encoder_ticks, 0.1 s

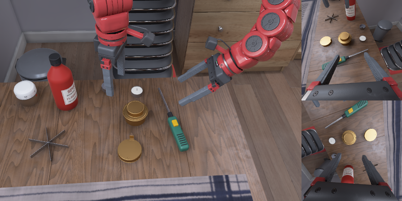R joints 40 33 -30 -1 7 -31 132, 671 -121 165, -1 0 -100, 93 -37 -1, 68. L joints 22 31 -8 -9 45 -26 60, 653 67 102, -9 -69 -72, -99 12 1, 80. Torso joints 681. Camera 1193 -94 697, -64 8 -76, 8 100 4
2501,2422,1704,2041,2132,1699,3553,68,2294,2405,1960,1951,2563,1754,2728,80,681

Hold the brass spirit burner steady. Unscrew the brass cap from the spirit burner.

2410,2418,1730,2010,2119,1742,3819,68,2341,2378,1940,1928,2779,1789,2614,80,681
